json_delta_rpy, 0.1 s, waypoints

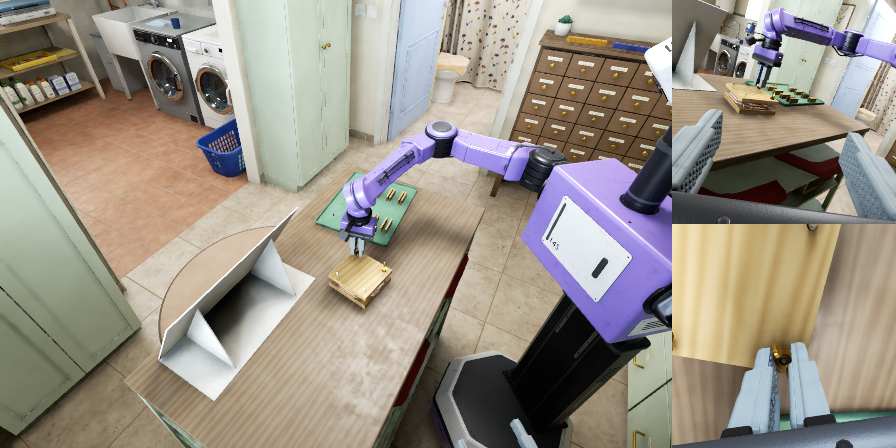R 561 -282 75, -1 1 -100, 87 -50 -1, 14. L 467 285 162, 8 -100 6, -99 -7 13, 94. Base. Camera 771 449 868, -14 -73 -67, -98 20 -1

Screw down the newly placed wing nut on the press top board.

{"right": {"position": {"x": -0.3, "y": -0.3, "z": 0.3}, "grip": 0.00}, "left": {"position": {"x": -0.1, "y": 0.2, "z": 0.0}, "rotation": {"roll": 0.2, "pitch": 0.1, "yaw": 0.4}}}
